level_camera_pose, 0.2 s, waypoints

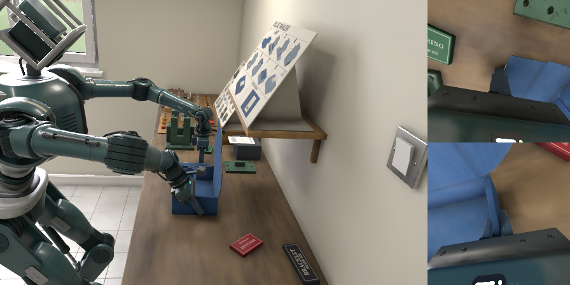R -2 666 968, 54 84 3, 5 1 -100, 9. L -11 675 1351, -1 100 1, 7 2 -100, 0. Base. Camera 1487, 3 40 92, 100 -7 0
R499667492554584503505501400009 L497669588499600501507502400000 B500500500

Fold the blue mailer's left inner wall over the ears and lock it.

R500670492556583504506501400007 L497669585499600500506500400000
